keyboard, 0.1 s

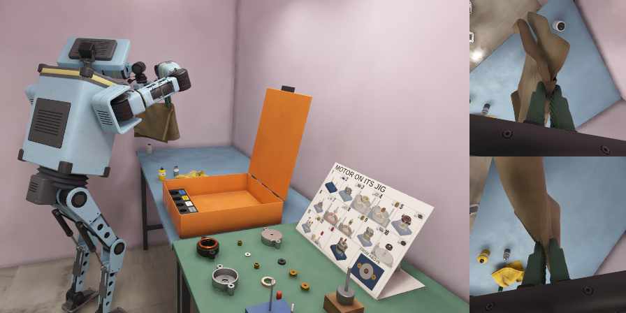R -383 274 1985, 15 98 16, 47 -21 86, 7. L -541 271 2072, 15 98 16, 47 -21 86, 8. Base. Camera 642, 1 28 96, 100 -5 0

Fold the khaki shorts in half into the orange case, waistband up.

R> x2 L> x3 B -1 -9 -0.6
